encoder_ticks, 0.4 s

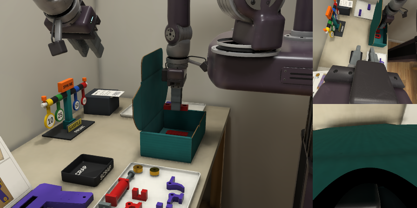R joints -19 10 68 103 47 -1 -35, 275 -118 941, 1 -1 -100, 13 -99 1, 23. L joints 23 33 3 114 -132 -64 31, 403 173 1154, -1 -73 -68, -100 0 0, 27. Torso joints 856. Base. Camera 25 865 1276, 29 -90 -31, -95 -31 0
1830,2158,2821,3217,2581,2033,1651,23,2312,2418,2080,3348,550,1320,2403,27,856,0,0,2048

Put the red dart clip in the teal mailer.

1633,2299,2759,3127,2704,2047,1798,0,2312,2418,2080,3348,551,1320,2403,27,856,0,0,2048
